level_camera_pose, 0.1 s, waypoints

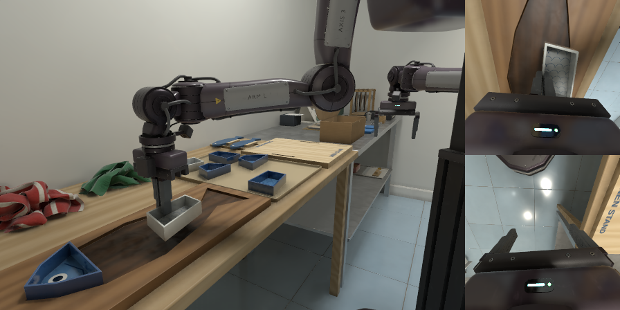R 590 205 1051, 0 100 0, -88 0 48, 110. L -148 248 554, 0 100 0, 82 0 -57, 3. Base. Camera 314, -1 25 97, 100 3 0
R648551513500600500412500548110 L463562388500600500582500443003 B500500500

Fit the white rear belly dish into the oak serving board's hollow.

L463564388501600500582499443000
